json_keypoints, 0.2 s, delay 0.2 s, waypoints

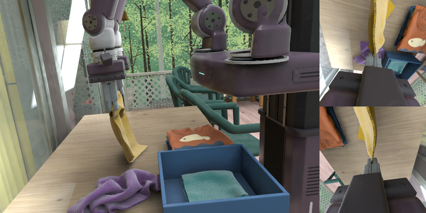R 398 -172 208, -4 0 -100, 100 0 -4, 4. L 399 39 207, -5 1 -100, -100 0 5, 4. Base. Camera 307 716 373, -5 -96 -26, -99 8 -8
{"right": {"points": [403.4, -172.1, 327.9, 386.3, -172.1, 208.5, 410.5, -172.2, 207.5]}, "left": {"points": [404.2, 37.9, 327.3, 386.6, 38.8, 208.0, 411.0, 38.7, 206.9]}, "base": [0.0, 0.0, 0.000]}

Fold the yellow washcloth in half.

{"right": {"points": [412.6, -182.8, 377.9, 397.6, -182.8, 258.5, 417.6, -182.9, 257.6]}, "left": {"points": [414.1, 37.0, 377.3, 398.8, 38.0, 257.9, 418.7, 37.9, 257.0]}, "base": [0.0, 0.3, 0.000]}
